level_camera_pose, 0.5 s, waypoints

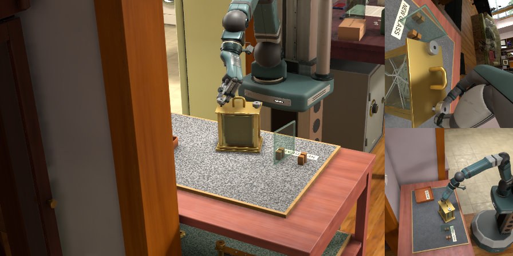R 51 728 1718, -47 88 -5, 29 10 -95, 9, tips 15 30 124, 16 63 125, 7 44 63. Base. Camera 897, -2 43 90, 100 5 0
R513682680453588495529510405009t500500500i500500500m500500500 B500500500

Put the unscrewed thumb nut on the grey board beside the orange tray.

R507680682453588497524510403000t501511497i502489497
